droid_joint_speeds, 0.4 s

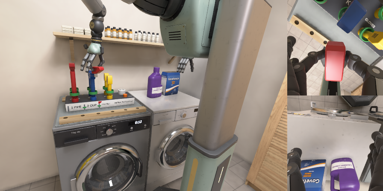R joints -23 111 18 143 -71 6 61, 325 -351 302, 0 0 -100, 0 100 0, 126, tips 0 -75 145, 23 74 147, 0 74 147, -23 74 147. L joints 120 45 -128 111 -67 8 -95, 522 277 299, 9 4 -100, 39 -92 0, 27, tips 0 23 144, 23 -78 145, 0 -22 146, -23 -80 144. Torso joints 925. Base. Camera -321 548 409, 75 -58 -30, -59 -80 6

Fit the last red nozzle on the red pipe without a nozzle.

[0.00, 0.00, 0.00, 0.00, 0.00, 0.00, 0.00, 0.00, 0.000, 0.000, 0.000, 0.000, 0.000, 0.000, 0.000, 0.000, 0.000, 0.000, 0.000, 0.000, 0.01, 0.15, -0.03, -0.66, -0.02, 0.24, -1.70, 0.90, 0.000, 0.000, 0.000, 0.000, 0.000, 0.000, 0.000, 0.000, 0.000, 0.000, 0.000, 0.000, 0.001, 0.000, 0.000, 0.000]
